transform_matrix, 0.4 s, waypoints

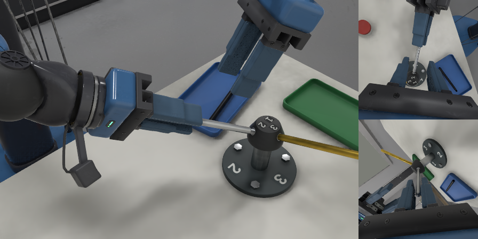R 651 63 137, 41 81 -42, -51 -18 -84, 17. L 676 125 195, -15 -40 -91, -90 44 -4, 40. Camera 929 -185 498, -55 46 -70, 64 77 0
right matrix: 0.758 -0.509 0.408 0.651 -0.558 -0.180 0.810 0.063 -0.339 -0.842 -0.421 0.137; gripper: 0.017
left matrix: -0.412 -0.899 -0.148 0.676 -0.807 0.436 -0.397 0.125 0.422 -0.044 -0.906 0.195; gripper: 0.040

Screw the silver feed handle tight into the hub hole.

right matrix: 0.846 -0.344 0.407 0.650 -0.509 -0.294 0.809 0.064 -0.158 -0.892 -0.423 0.137; gripper: 0.009
left matrix: -0.412 -0.899 -0.148 0.676 -0.807 0.436 -0.397 0.125 0.422 -0.044 -0.906 0.194
